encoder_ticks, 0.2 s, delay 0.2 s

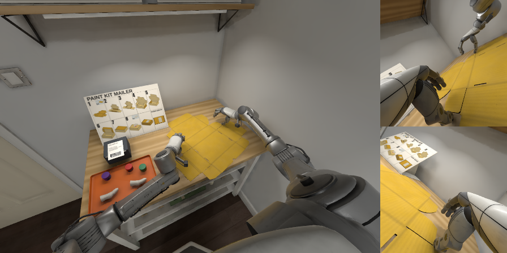R joints 19 46 -1 71 84 -39 -45, 717 -551 834, 44 14 -89, 84 29 46, 63, tips 12 12 134, 25 91 136, 6 91 135, -11 92 131. L joints 38 6 -67 82 -17 -44 63, 611 -210 834, 38 -28 -88, -71 53 -47, 62, tips 12 -12 134, 25 -90 136, 6 -91 135, -11 -92 131. Torso joints 753. Base. Camera 129 -40 1458, 66 -32 -68, -43 -90 0
2267,2576,2039,2855,3002,1604,1538,63,12,12,134,25,91,136,6,91,135,-11,92,131,2478,2113,1280,2982,1854,1550,2759,62,12,-12,134,25,-90,136,6,-91,135,-11,-92,131,753,0,0,2048

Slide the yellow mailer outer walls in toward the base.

2198,2555,2014,2999,2881,1645,1684,68,11,5,133,25,90,136,6,90,135,-11,92,131,2466,2205,1292,3047,1885,1578,2750,70,11,-5,134,25,-90,136,6,-91,135,-11,-91,131,751,0,0,2048
